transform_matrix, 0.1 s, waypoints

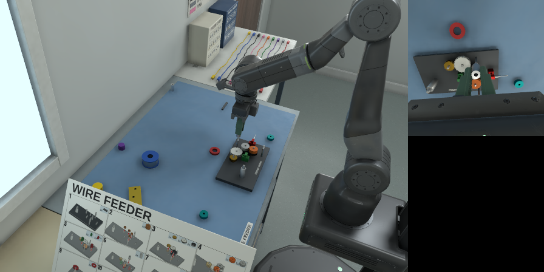R 455 -67 959, 0 0 -100, 1 -100 0, 14. Base. Camera 253 843 1688, 26 -72 -64, -92 -39 7
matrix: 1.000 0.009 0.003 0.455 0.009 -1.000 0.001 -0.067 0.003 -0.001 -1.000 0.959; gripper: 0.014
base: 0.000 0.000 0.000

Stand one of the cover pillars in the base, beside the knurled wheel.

matrix: 1.000 0.009 0.001 0.455 0.009 -1.000 0.006 -0.067 0.001 -0.006 -1.000 0.952; gripper: 0.007
base: 0.000 0.000 -0.001
